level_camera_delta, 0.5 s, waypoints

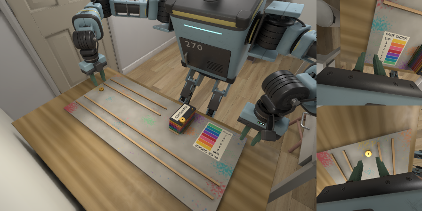R -299 486 647, 0 100 2, 61 -2 79, 38. L 286 458 288, -1 100 0, -79 -1 61, 24. Base. Camera 561, -1 72 70, 100 2 0

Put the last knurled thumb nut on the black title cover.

R492538505500501500500 L500500500500500500500 B500500500
